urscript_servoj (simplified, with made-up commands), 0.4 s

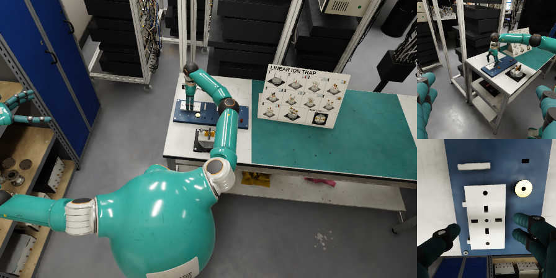R joints 86 50 -69 54 -91 88 45, 608 -304 70, 0 0 -100, -92 39 0, 68, tips 0 -43 145, 12 42 146, -12 42 147. L joints 49 70 23 93 -57 93 -113, 419 318 450, 35 -87 -34, -92 -38 2, 126, tips 0 75 145, 12 -74 147, -12 -74 147. Torso joints 478. Base. Camera -393 -2 1272, 51 -22 -83, -32 -95 5
right: servoj([1.4982, 0.8806, -1.2099, 0.9501, -1.5859, 1.5321, 0.7795])
right: rq_move(117)
right: set_thumb([0.000, -0.043, 0.145])
right: set_index([0.012, 0.042, 0.146])
right: set_middle([-0.012, 0.042, 0.147])
left: servoj([0.8626, 1.2263, 0.4068, 1.6291, -0.9912, 1.6188, -1.9736])
left: rq_move(0)
left: set_thumb([0.000, 0.075, 0.145])
left: set_index([0.012, -0.074, 0.147])
left: set_middle([-0.012, -0.074, 0.147])
set_torso([0.478])
set_base([0.000, 0.000, 0.0000])

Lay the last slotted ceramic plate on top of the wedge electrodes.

right: servoj([1.4929, 0.8743, -1.2116, 0.9413, -1.5883, 1.5248, 0.7752])
right: set_index([0.012, 0.043, 0.146])
right: set_middle([-0.012, 0.042, 0.146])
set_base([0.000, 0.000, 0.0001])
